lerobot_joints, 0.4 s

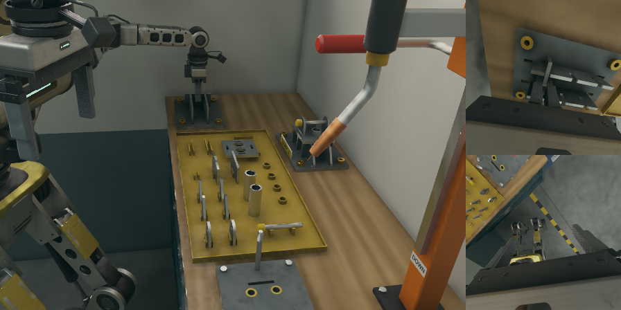R joints -11 140 39 97 142 -99 34, 349 -257 396, 0 0 -100, 0 -100 0, 110. L joints 106 111 -110 77 85 -84 -10, 196 680 46, 0 0 -100, 40 -92 0, 6. Torso joints 342. Base. Camera 683 -681 653, -22 84 -50, 96 27 4
{"right_j1.pos": -11.0, "right_j2.pos": 139.5, "right_j3.pos": 39.1, "right_j4.pos": 97.1, "right_j5.pos": 141.6, "right_j6.pos": -99.2, "right_j7.pos": 34.4, "right_grip.pos": 100, "left_j1.pos": 106.4, "left_j2.pos": 110.9, "left_j3.pos": -109.6, "left_j4.pos": 76.5, "left_j5.pos": 85.4, "left_j6.pos": -84.5, "left_j7.pos": -9.5, "left_grip.pos": 5, "t1.pos": 341.8, "forward.pos": 0.0, "left.pos": 0.0, "turn_left.pos": 0.0}

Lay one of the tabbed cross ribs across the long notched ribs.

{"right_j1.pos": -11.0, "right_j2.pos": 139.6, "right_j3.pos": 39.1, "right_j4.pos": 97.0, "right_j5.pos": 141.6, "right_j6.pos": -99.2, "right_j7.pos": 34.3, "right_grip.pos": 100, "left_j1.pos": 106.5, "left_j2.pos": 111.0, "left_j3.pos": -109.6, "left_j4.pos": 76.5, "left_j5.pos": 85.3, "left_j6.pos": -84.7, "left_j7.pos": -9.5, "left_grip.pos": 27, "t1.pos": 341.3, "forward.pos": -0.1, "left.pos": 0.0, "turn_left.pos": 0.0}
